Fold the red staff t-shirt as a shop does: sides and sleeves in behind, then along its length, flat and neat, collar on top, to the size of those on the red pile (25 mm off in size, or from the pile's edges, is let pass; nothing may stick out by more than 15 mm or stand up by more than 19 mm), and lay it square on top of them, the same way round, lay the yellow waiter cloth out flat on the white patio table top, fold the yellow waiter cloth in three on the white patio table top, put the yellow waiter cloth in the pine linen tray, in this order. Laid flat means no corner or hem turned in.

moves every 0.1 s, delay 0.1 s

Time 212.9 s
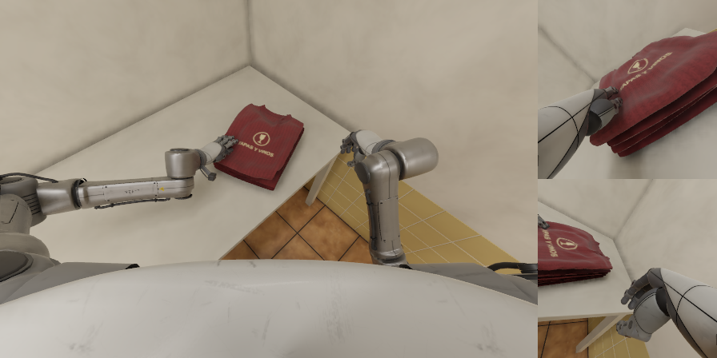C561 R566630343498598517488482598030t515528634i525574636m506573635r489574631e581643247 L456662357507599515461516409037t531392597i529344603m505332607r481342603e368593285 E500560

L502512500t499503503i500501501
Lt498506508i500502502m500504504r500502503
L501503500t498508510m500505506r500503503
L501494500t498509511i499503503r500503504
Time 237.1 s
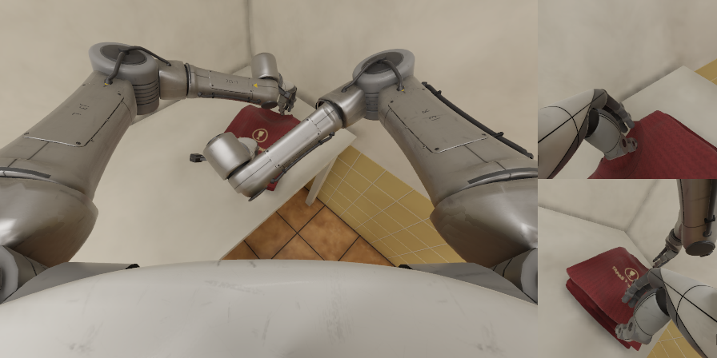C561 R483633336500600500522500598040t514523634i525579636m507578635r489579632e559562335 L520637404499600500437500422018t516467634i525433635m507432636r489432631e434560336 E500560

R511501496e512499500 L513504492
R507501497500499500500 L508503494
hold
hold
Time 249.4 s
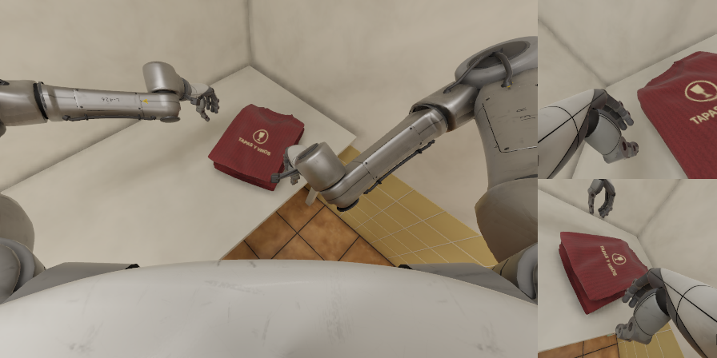C561 R519633329500600499489501599039t514523634i525578635m506578635r489579632e603553326 L445630393502600504460505408030t515473634i525427635m507426636r489426631e373551309 E500560

hold
hold
hold
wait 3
L501498499
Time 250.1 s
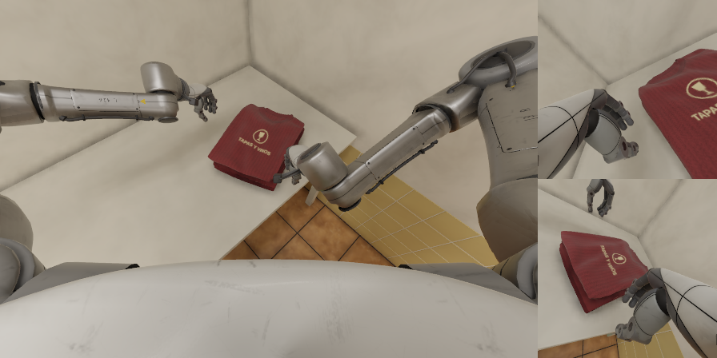C561 R519633329500600499488501599039t514523634i525578635m506578635r489579632e603553326 L444630393501600504461504408030t515473634i525427635m507426636r489426631e373552308 E500560

hold
hold
hold
L512502492499502500500t500503500i500497500m500497500r500497500
L523505485498503500500t499506500i500493500m500493500r500493500
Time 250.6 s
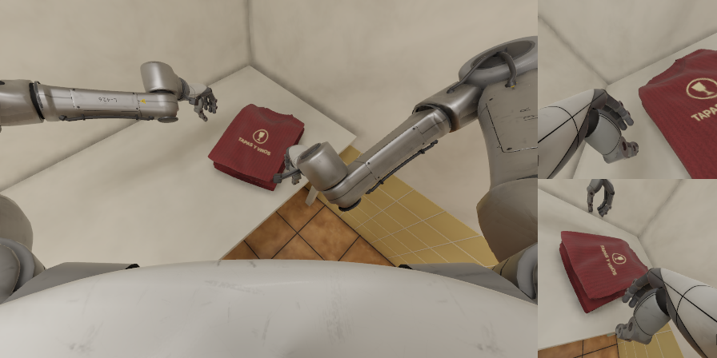C561 R519633329500600499488501599039t514523634i525578635m506578635r489579632e603553326 L445630393501600504461504408030t515473634i525427635m507426636r489426631e374552309 E500560

L532507479498503500500t499507500i500493500r500493500
L537509475499504500500
L539512473499505501500
L538513475499505501500
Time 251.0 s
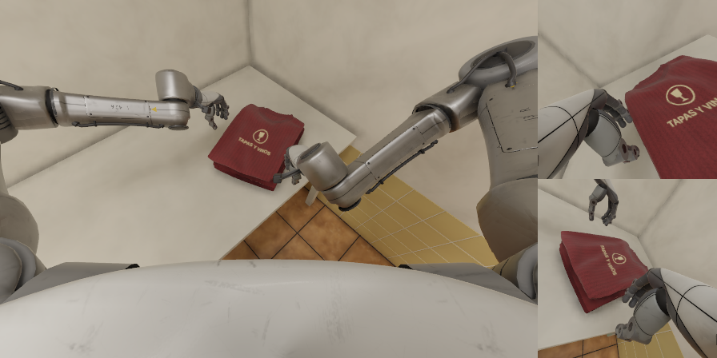C561 R519633329500600499488501599039t514523634i525578635m506578635r489579632e603553326 L459634383501600501455502411044t514480634i525419635m507419636r489419631e377558312 E500560

L531514481e516516511
L521516487499501500500e513514508
L510519493e509515504
L503521497
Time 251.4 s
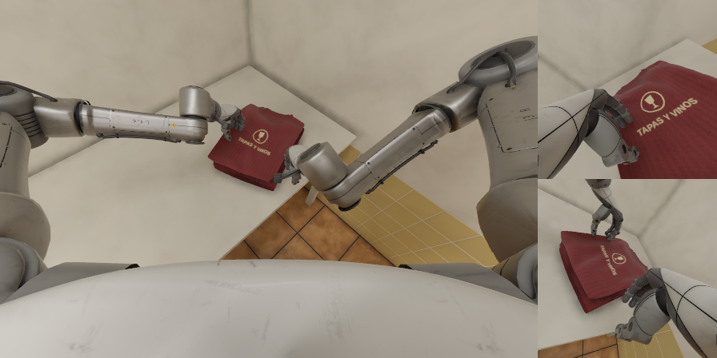C561 R519634329500600499488501599039t514523634i525578635m506578635r489579632e603554326 L470641376500600500452500412044t514480634i525419635m507419636r489418631e382565315 E500560

L500520499
L500517499
L500513498
L500508498
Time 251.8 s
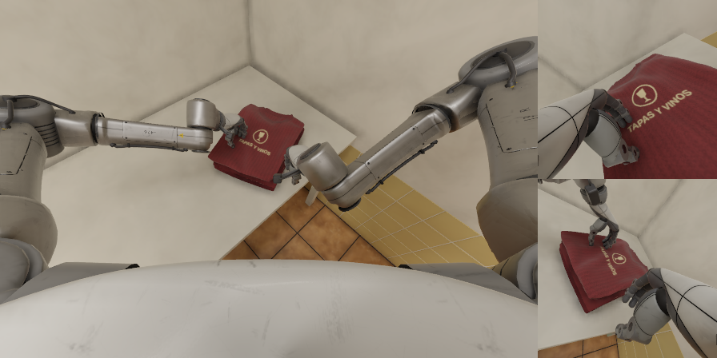C561 R519634329500600499488501599039t514523634i525578635m506578635r489579632e603554326 L470649376500600500452500412044t514480634i525419635m507419636r489418631e384570314 E500560

hold
L500503498m499499500
R500500499
L500502499
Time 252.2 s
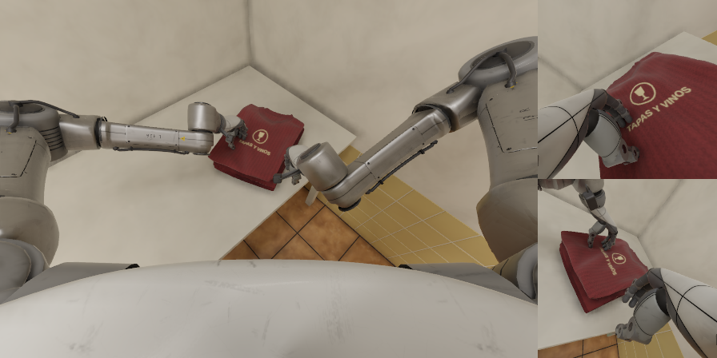C561 R519634329500600499488501599039t514523634i525578635m506578635r489579632e603554326 L470650376500600500452500412045t514480634i525419635m506419635r489418631e383571314 E500560

L500495499
L500488499i500499500
L500479499
L501474500e498480504
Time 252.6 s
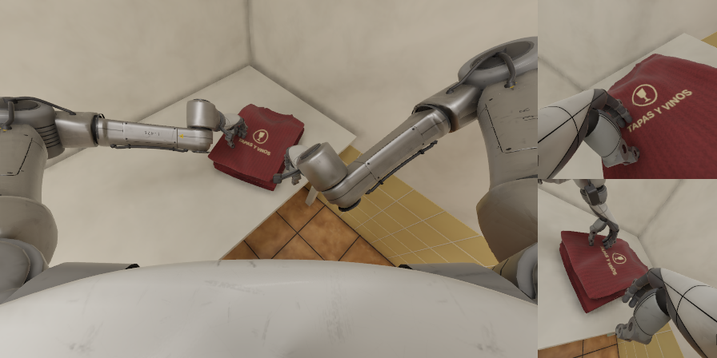C561 R519634328500600499488501599039t514523634i525578635m506578635r489579632e603554326 L470646376500600500452500412045t514480634i525419635m506418635r489418631e383568314 E500560

L504476506500502500500m501500500e504481508
L509483514500504500500i500501500e511485512
L514490526500504500500e521489518
L519495533500504500500e529491522
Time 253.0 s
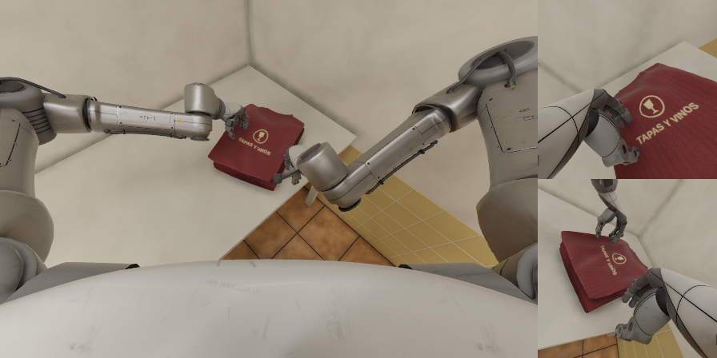C561 R519633329500600500488501599039t514523634i525578635m506578635r489579632e603554326 L474638383500600500448500415045t513480634i525419635m507418635r489418631e387561319 E500560

L520498535500505500500
L519500533501505500500
L515502526501503500500
L510506516501502500500
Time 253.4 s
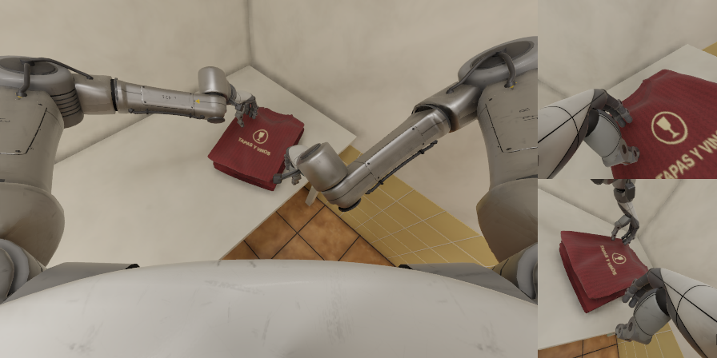C561 R519634328500600499488501599039t514523634i525578635m506578635r489579632e603554326 L482639397500600499443499418045t514480634i525419635m507418635r489418631e399559326 E500560

L504514507
L500521501
L500521499
L500517499
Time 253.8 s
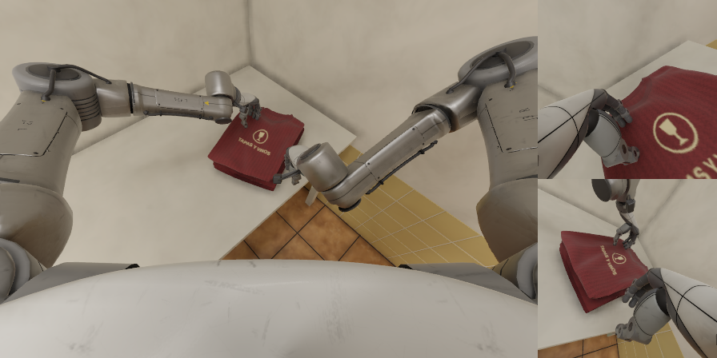C561 R519633328500600499488501599039t514523634i525578635m506578635r489579632e603554326 L483647399500600499442500419045t514480634i525419635m507418635r489418631e403564327 E500560

L500512498
L500508498
L500505498
Lt500499500
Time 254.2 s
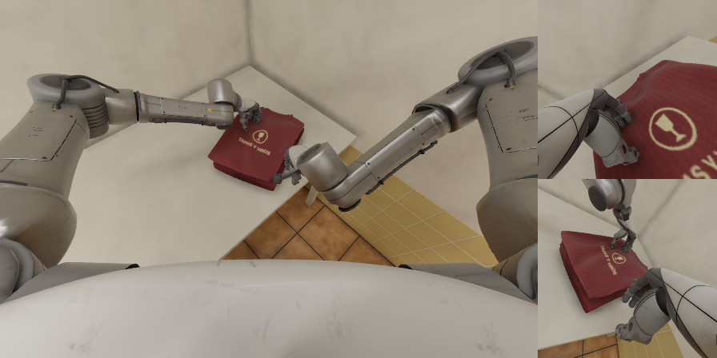C561 R519634328500600499488501599039t514523634i525578635m506578635r489579632e603554326 L483650399500600500442500419045t513480634i525419635m507419635r489418631e403568327 E500560

hold
L500501499m499500500
L500495499i500499500
L499488498
L499479498e498481503
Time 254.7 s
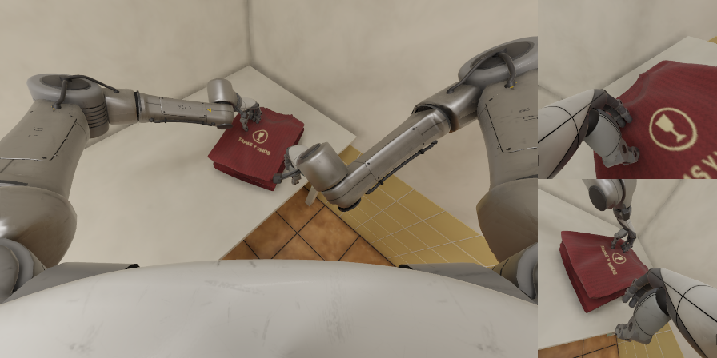C561 R519634328500600499488501599039t514523634i525578635m506578635r489579632e603554326 L483649399500600500442500419045t514480634i525419635m506419635r489418631e402566327 E500560

L501474498e498479503
L508476495500502500500m501500500
L515483490500504500500i500501500
L524490485500506500500
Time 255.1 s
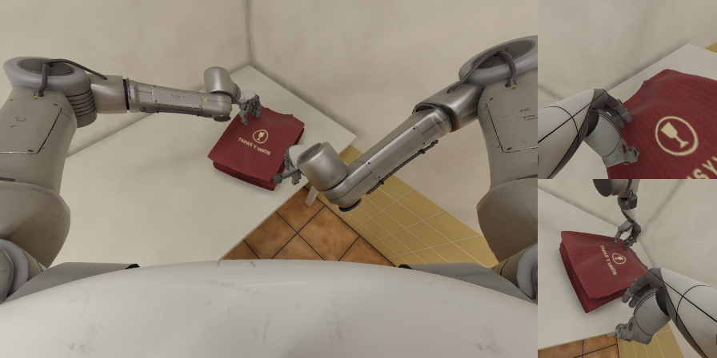C561 R519633328500600499488501599039t514523634i525578635m506578635r489579632e603553326 L485639398500600500440501420045t514480634i525418635m506419635r489418631e402559328 E500560

L530495482500507500500
L532498481500506500500
L531501481500505500500
L525504485500504500500
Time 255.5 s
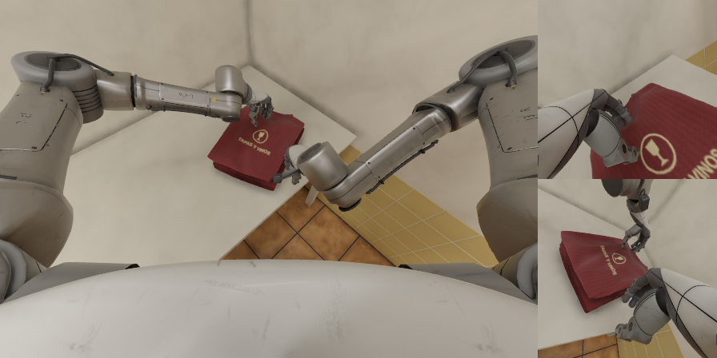C561 R519633328500600499488501599039t514523634i525578635m506578635r489579632e603553326 L498638391500600500433500425044t514480634i525419635m507419635r489418631e407560330 E500560

L517508489e514506504
L508514494
L503520497500501500500
L500521498
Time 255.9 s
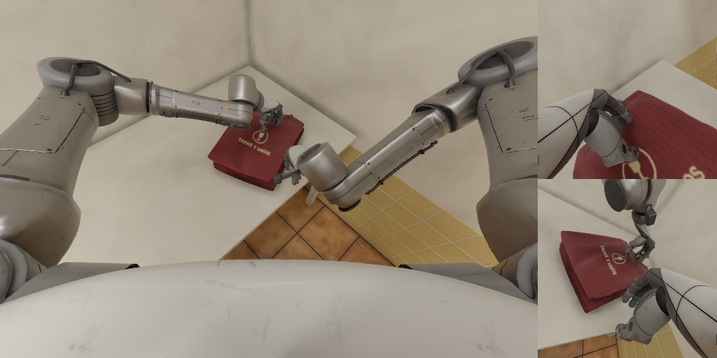C561 R519634328500600499488501599039t514523634i525578635m506578635r489579632e603554326 L504643387500600500431500427044t514480634i525419635m507419635r489418631e411565331 E500560

L499517499
L499512499
L499508499
L500504499
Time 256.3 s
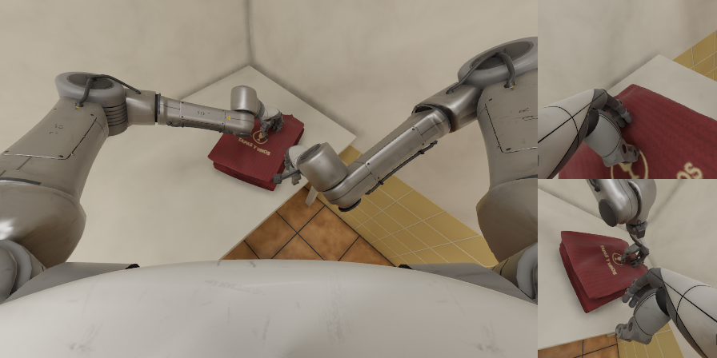C561 R519634328500600499488501599039t514523634i525578635m506578635r489579632e603554326 L504650387500600500431500428044t514479634i525419635m507419635r489418631e412569330 E500560

hold
hold
L499501498i500499501m499500501
L499495498
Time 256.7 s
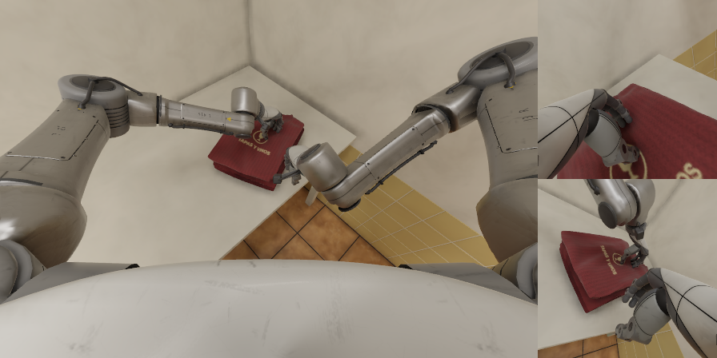C561 R519634329500600499488501599039t514523634i525578635m506578635r489579632e603554326 L504650387500600500431500428044t514479634i525419635m507419635r489418631e412570330 E500560

L499488499t500501500m499499501
L500479499
L500475498
L500483498m501500500
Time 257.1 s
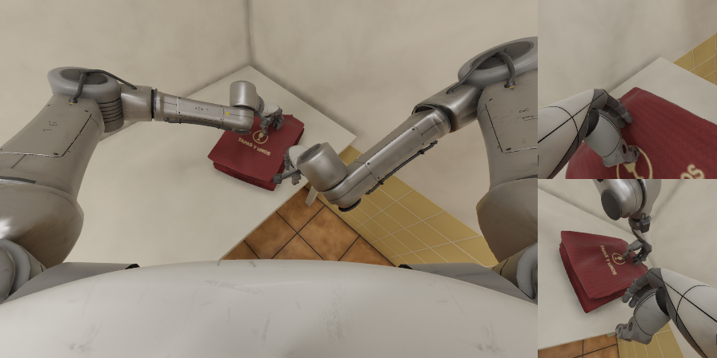C561 R519634328500600499488501599039t514523634i525578635m506578635r489579632e603554326 L504643387500600500431500428045t514480634i525419636m506418636r489418631e410565330 E500560

Li500500499m501500499
hold
hold
hold
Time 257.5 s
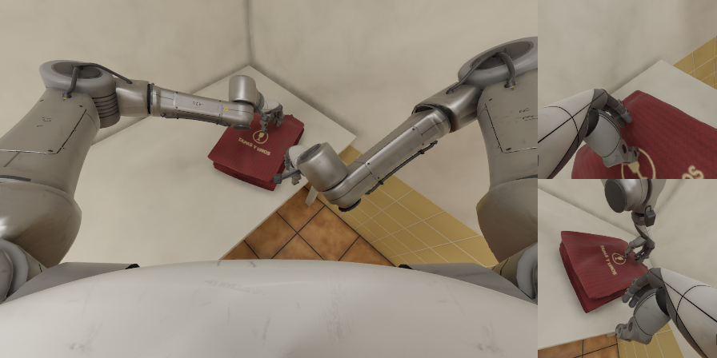C561 R519634328500600499488501599039t514523634i525578635m506578635r489579632e603554326 L504642387500600500431500428045t514480634i525419635m507418635r489418631e410563331 E500560

hold
L499498498
hold
L499499499
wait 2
